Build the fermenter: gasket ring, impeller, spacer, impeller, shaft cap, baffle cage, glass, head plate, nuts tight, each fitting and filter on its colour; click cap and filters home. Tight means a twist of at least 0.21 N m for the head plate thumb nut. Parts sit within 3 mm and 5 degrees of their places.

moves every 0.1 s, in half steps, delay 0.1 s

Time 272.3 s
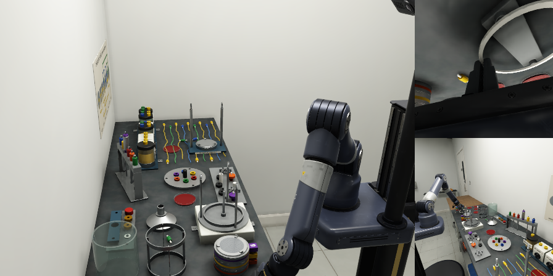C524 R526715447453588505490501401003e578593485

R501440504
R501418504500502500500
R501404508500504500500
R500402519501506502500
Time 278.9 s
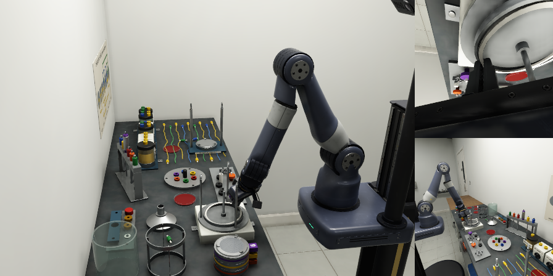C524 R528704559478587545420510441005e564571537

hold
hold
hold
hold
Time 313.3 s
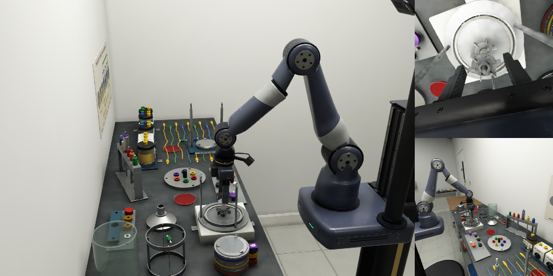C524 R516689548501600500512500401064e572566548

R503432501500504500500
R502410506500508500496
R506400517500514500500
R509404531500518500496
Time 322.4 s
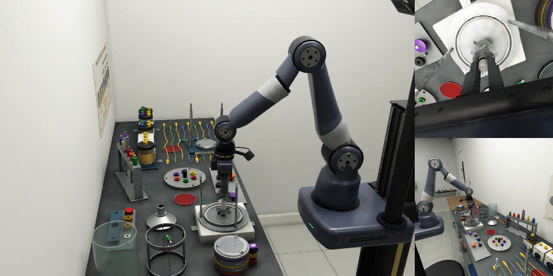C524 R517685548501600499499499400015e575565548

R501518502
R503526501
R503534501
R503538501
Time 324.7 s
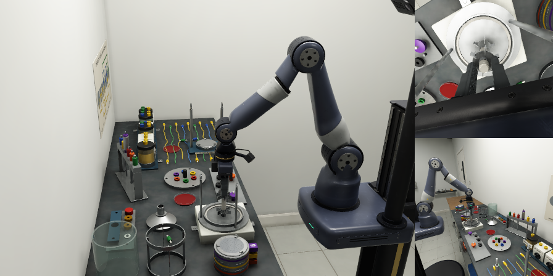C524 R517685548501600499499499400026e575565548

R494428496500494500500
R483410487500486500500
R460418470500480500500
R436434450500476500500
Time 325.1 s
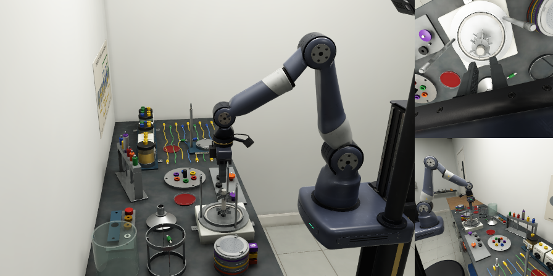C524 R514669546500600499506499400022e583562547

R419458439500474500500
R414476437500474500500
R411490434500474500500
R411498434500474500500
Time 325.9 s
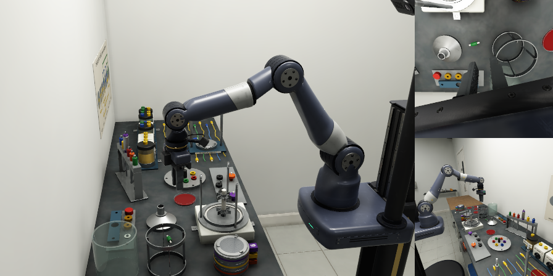C524 R477664518501600500544500410022e557576536

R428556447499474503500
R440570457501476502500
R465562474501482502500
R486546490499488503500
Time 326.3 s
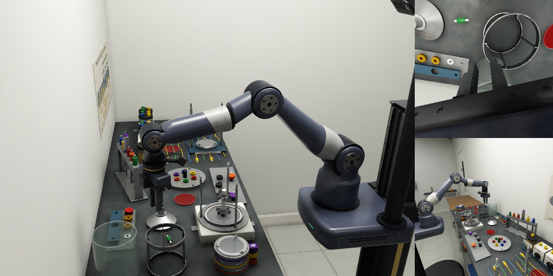C524 R462678507501600501561500421022e541596528

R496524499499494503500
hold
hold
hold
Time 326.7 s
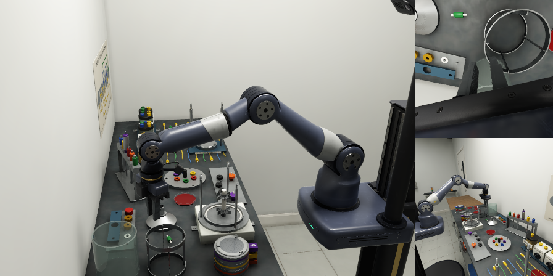C524 R461681507500600500563500422022e540598527

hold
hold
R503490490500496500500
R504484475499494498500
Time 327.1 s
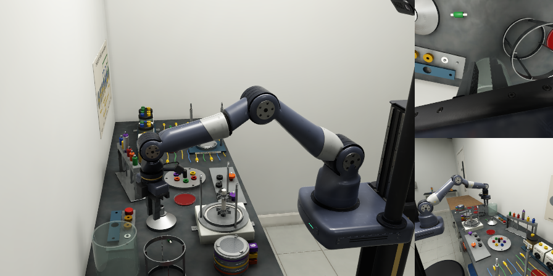C524 R461681507500600500563500422022e540597528

R503492448499490498500
R503508429497488499500
R504518439500490500500
R504518463500492500500
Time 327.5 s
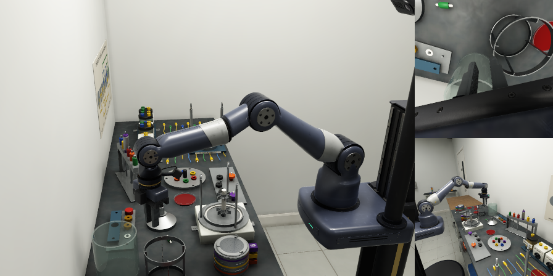C524 R461681495501600500569499427022e539601523

R501510485
R501502497
hold
hold
hold
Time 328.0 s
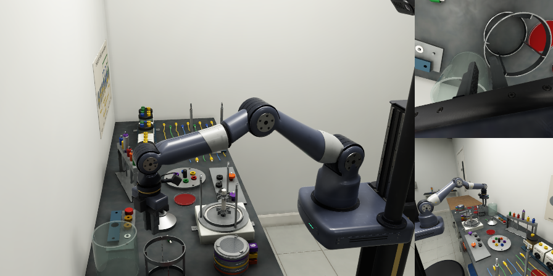C524 R461683491501600500571499429022e538604520

hold
hold
R503498503
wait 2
R501498502
R501500502
R501512497
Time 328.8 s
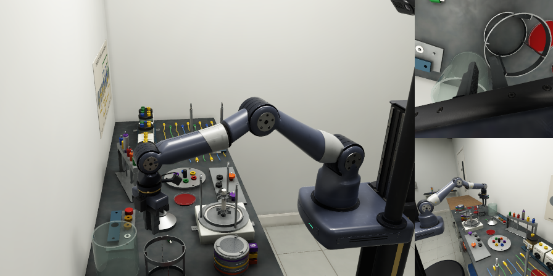C524 R461683492501600500570499429022e539604520

R501526496500502500500
R501536496
R502538499
R503534501
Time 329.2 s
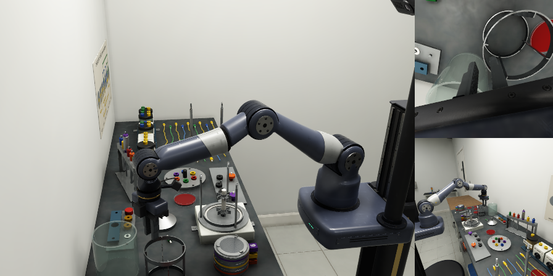C524 R461688491501600500570499428022e537606519

R503526501
R503514501
R501504502
hold
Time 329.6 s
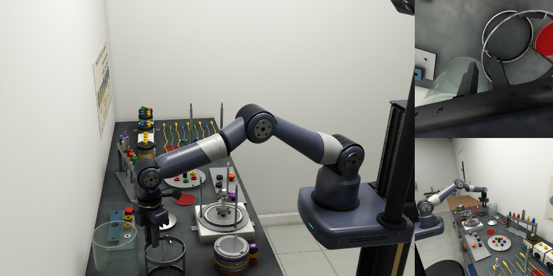C524 R461694490501600500570499428022e536608518

R503498503501500502478
hold
R503498501
hold
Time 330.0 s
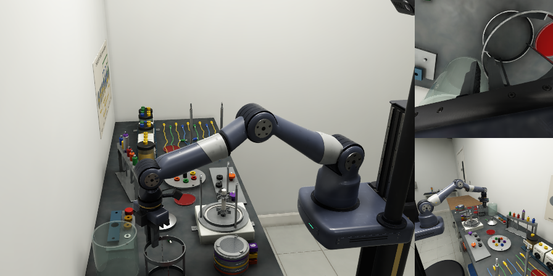C524 R461694491500600500570500428006e537608518

R501498502
hold
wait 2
R501484502
R503464503
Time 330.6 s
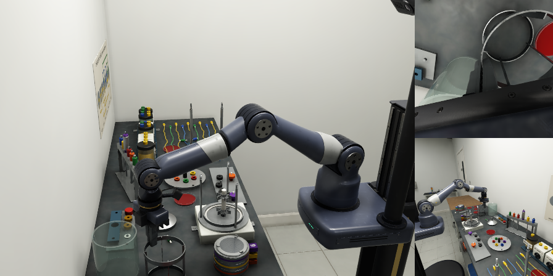C524 R461694491501600500570500428001e537608518

R504432505
R508408512498502501500
R521400531499504498500
R534406549499506498500
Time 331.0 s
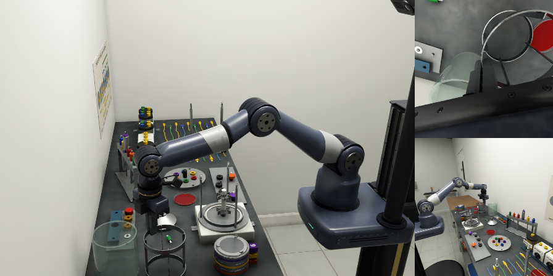C524 R462679492500600500569500428001e541599521

R543414561500506500500
R547420566500504500500
R549426572500504500500
R552432575502506499500
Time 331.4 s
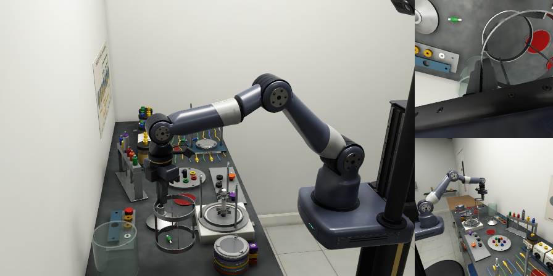C524 R470663503500600500567500426001e549586527

R553436577501506497500
R553436579499506498500
R556438582500506500500
R556442580502504499500
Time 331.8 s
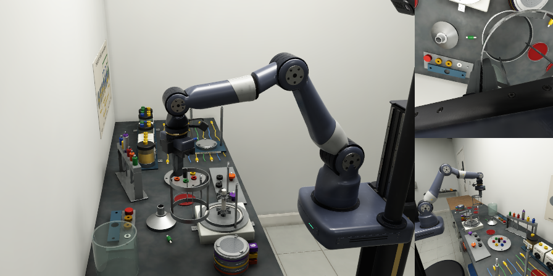C524 R482648522500600501563500422001e566570539

R557446584502504499500
R557450584499506498500
R560452585499506498500
R560458585502504499500
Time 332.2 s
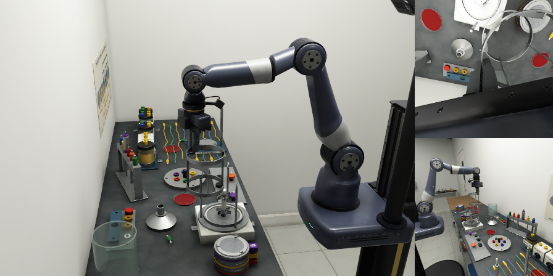C524 R493638537501600501561501421001e576564544

R561466589502504499500
R557478584500506500500
R542498564
R526514538501502497500
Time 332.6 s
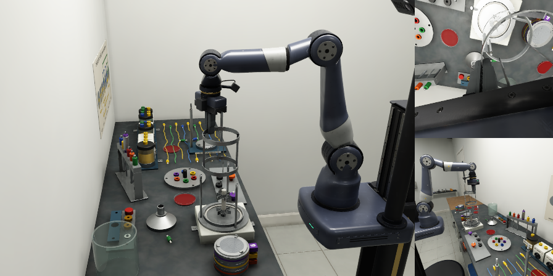C524 R505631555500600502558501418001e589559549

R510514516501502497500
R501506504
hold
hold
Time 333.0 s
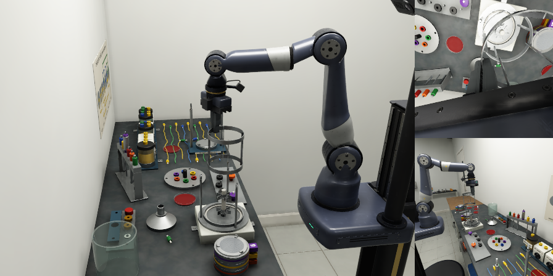C524 R509633560501600502557501418001e591559550

hold
hold
R502498499
R501498497
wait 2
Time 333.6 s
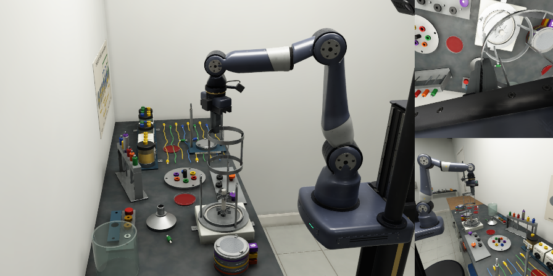C524 R509633560501600502557501418001e591559550

hold
R500510500497500499500
R500522500496500499500
R500534500496498499500
R500544500
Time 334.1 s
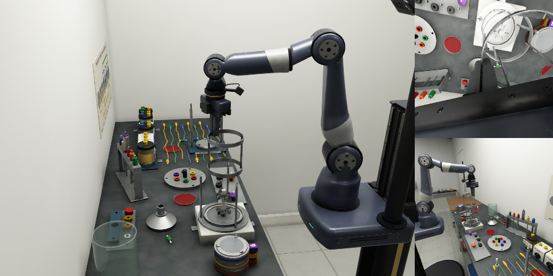C524 R508638560501600500557500418001e590559550

R500566500
R503586501
R503600501
R503602501
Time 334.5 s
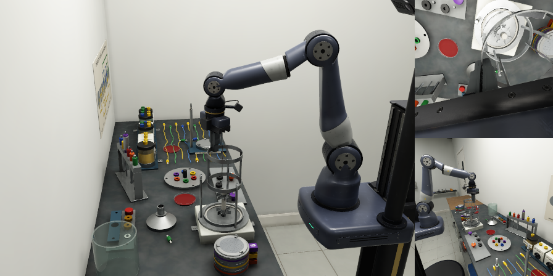C524 R508653560501600500557499418001e586560551

R500602500
R502596499
R502572499
R503546501
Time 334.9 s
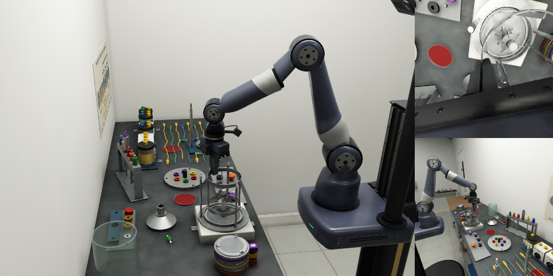C524 R508675560501600500557499418001e576564552

R503520501
hold
hold
hold
hold
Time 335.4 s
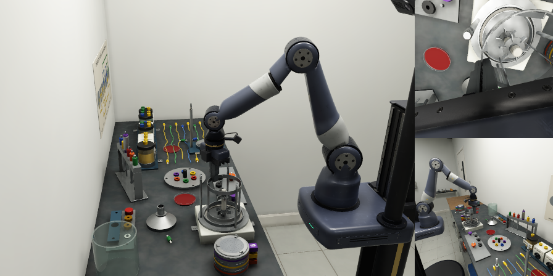C524 R508679560501600500557499418001e573566552

R500504500
R499510498498502501500
R500514500
R503510501
R503506501
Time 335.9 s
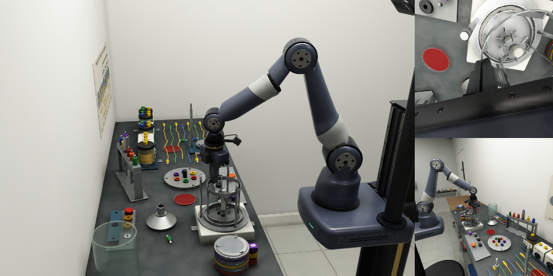C524 R508681560501600500557499418001e572566552

hold
R502504499499500498500
hold
R502504499
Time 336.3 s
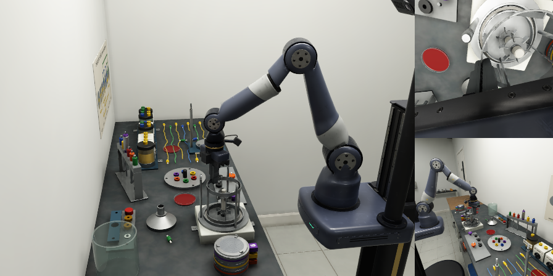C524 R508681560501600498556498417001e571567553

R502502499
R502496499
R502488499
hold
hold
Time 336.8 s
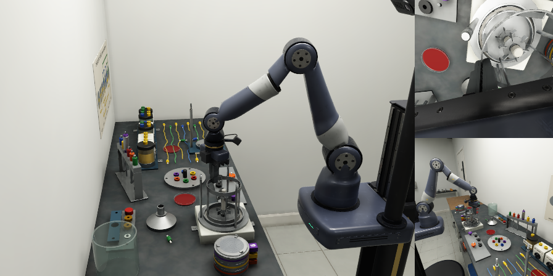C524 R508680559501600499556498417001e572566552

hold
R503500501500498500500
R503504503
R501506502
hold
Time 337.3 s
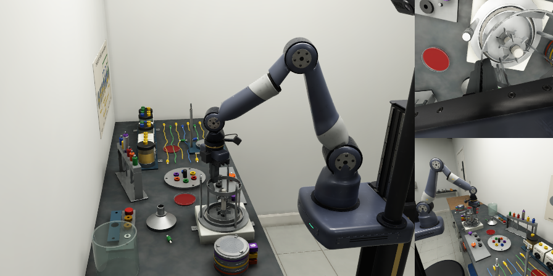C524 R508681560501600499557499418001e572566552

R500500500
R502500499
R504500499
R506498498
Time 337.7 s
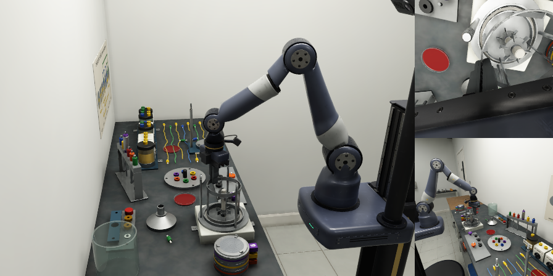C524 R508682560501600499557499418001e571567553

hold
R503498501
R503500503
R501500504
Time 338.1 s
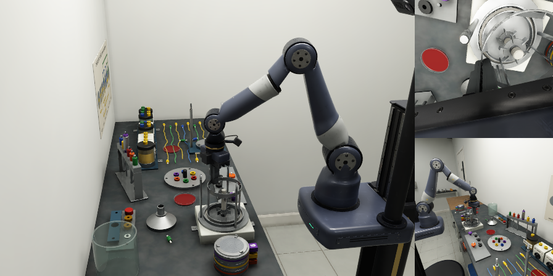C524 R509682559501600499557499418001e572566552

hold
R499498503
hold
R500498500
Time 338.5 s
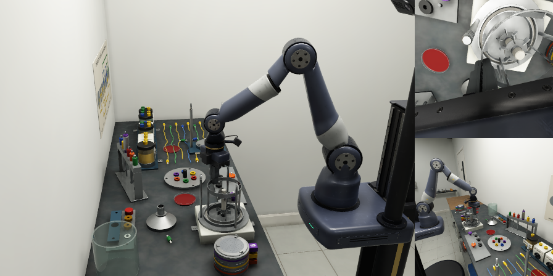C524 R508682560501600499557499418001e571567553

R499498498
hold
R501498497
hold
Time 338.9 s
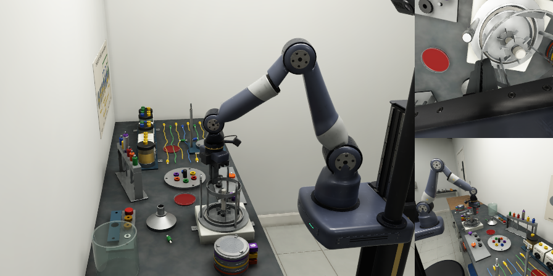C524 R508682560501600499557499418001e571567553

R504500499
hold
R503500501
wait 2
R503502501502500499512
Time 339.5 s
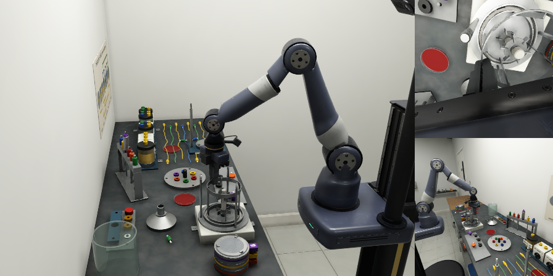C524 R508682560501600499557499418001e571567553

hold
hold
hold
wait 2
R503482501
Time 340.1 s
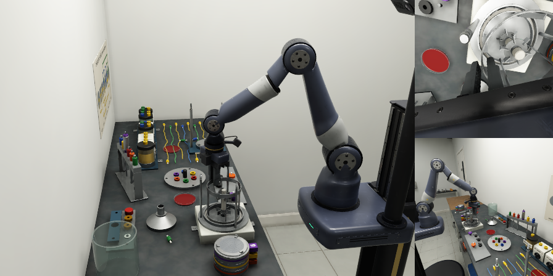C524 R508682560501600500557499418013e571567552

R500462500500500500510
R494434496499508503500
R487416488499516503500
R468420469497526503500
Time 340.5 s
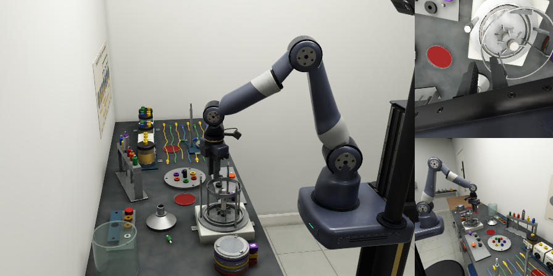C524 R507672559500600500554499416023e575565552

R447438451498534505500
R432456439498538505500
R426468435496536506500
R423478432496536508500
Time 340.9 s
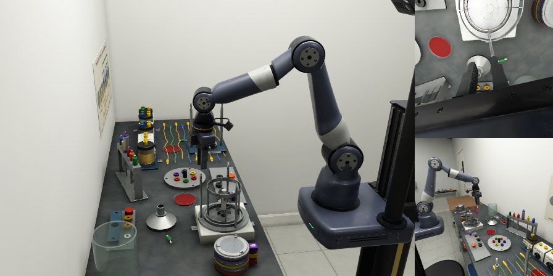C524 R495660548497600499531500405023e575565549

R422484430498538507500
R422492430498538507500
R422498434498536507500
R422502434498536507500
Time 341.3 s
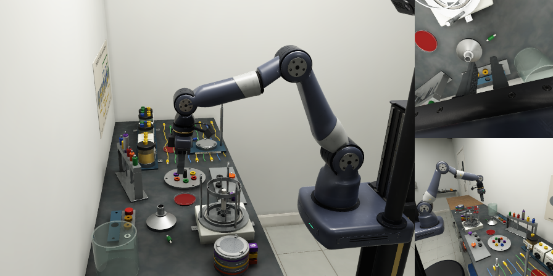C524 R478657533492600499504500400023e565570543

R421506432501538508500
R424512434501538508500
R426520435501536508500
R428528439500536506500
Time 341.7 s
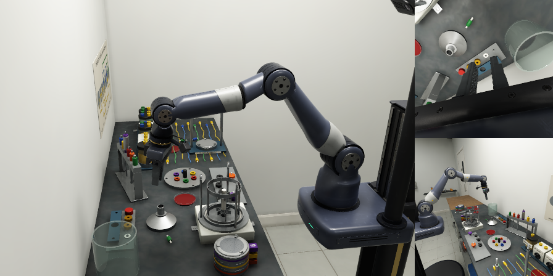C524 R461659519487599503476500403023e551582535

R430536440500536506500
R437550448503536508500
R451558456503534508500
R469552473502526506500
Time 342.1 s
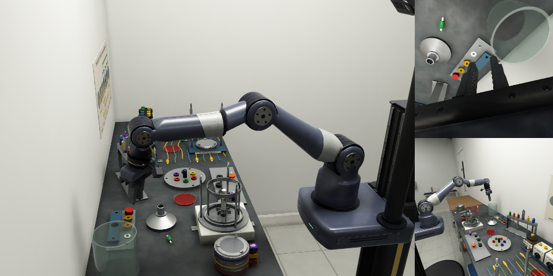C524 R446669506485598509451501413023e538601526

R486538490501518504500
R496518499
R501506502
hold
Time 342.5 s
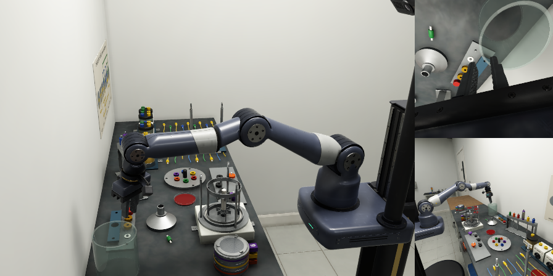C524 R443677504484598512441500419023e533613522

hold
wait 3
R503496503
hold
hold
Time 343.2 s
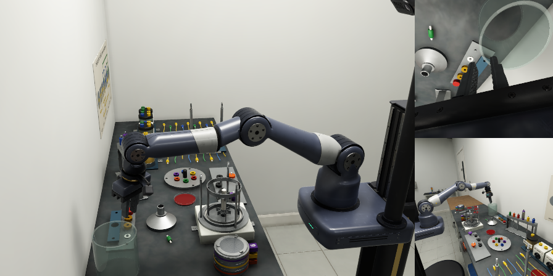C524 R443677504484598512442500419023e533612522

hold
R501506504501500504500
R501516504505502509500
R499528504509502514500
R499536504512500517500
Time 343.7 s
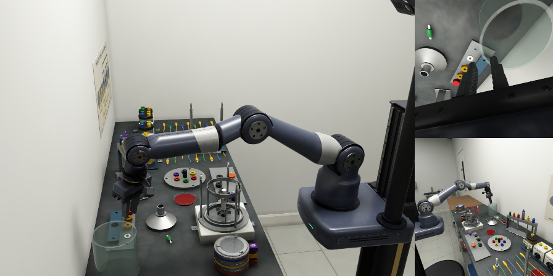C524 R443678504481597514441500419023e534610522

R499536504508500512500
R501534504505500507500
R501530504
R503524501
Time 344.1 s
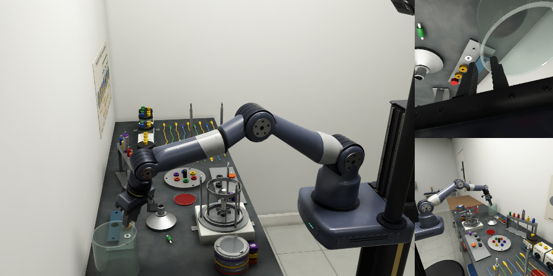C524 R442686505473594520441500419023e536608520

R503514501
hold
hold
R501496502500500500477
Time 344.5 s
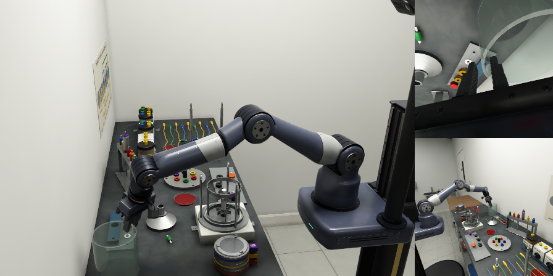C524 R443690505473594520441500419023e536609520

hold
hold
hold
hold
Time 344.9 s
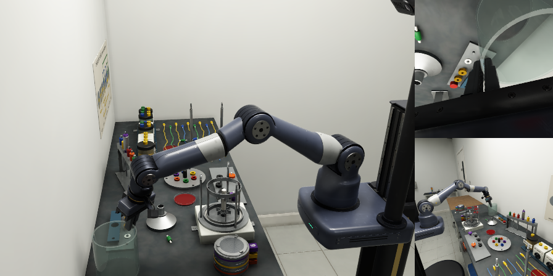C524 R442690505473594520441500419005e535609520

hold
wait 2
R503484501
R503466503500498500500
R506434506498492501500
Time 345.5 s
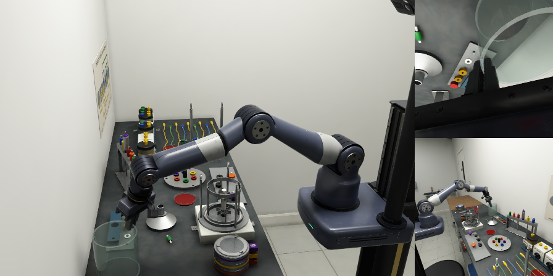C524 R443689505473594521441501419005e536609520

R515406514497484503500
R531398527497478503500
R546406539499476503500
R553414547499476503500
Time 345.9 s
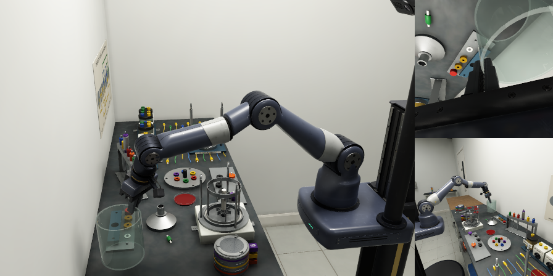C524 R446673508472594517450501413005e542597523

R558418550499474503500
R561422553498474501500
R562426555498476501500
R562430557498476501500
